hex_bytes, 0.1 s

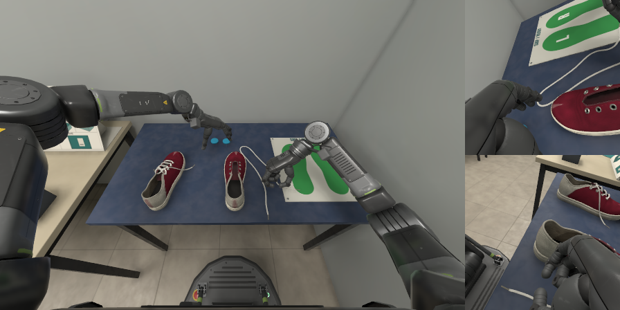R 153 488 271, 0 91 -41, -100 1 3, 6, tips 18 32 106, 18 61 108, 7 44 74, -10 40 66, -21 39 59. L -63 452 460, 4 100 -8, -88 0 -47, 96, tips 15 13 123, 21 -105 124, 4 -106 125, -13 -107 122, -28 -104 102. Base. Head 0 46. Camera 602, 0 76 66, 100 0 0

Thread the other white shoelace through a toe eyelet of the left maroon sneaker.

7E28338FA80A80E7DBEFE800800800800800800800800800800800800800800800800800800800800800000800800800800800800800800800800800800800800800800800800800800
